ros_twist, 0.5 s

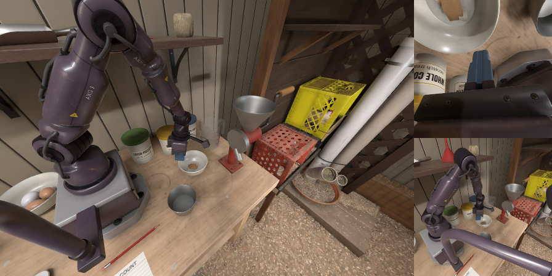R 270 -27 110, -19 0 -98, -58 -81 11, 0. Camera 122 -412 537, 47 62 -63, 80 -60 0

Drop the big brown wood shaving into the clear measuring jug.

twist: {linear: {x: 0.071, y: 0.008, z: 0.051}, angular: {x: -0.02, y: -0.28, z: -0.15}}
gripper: {position: 0.000}
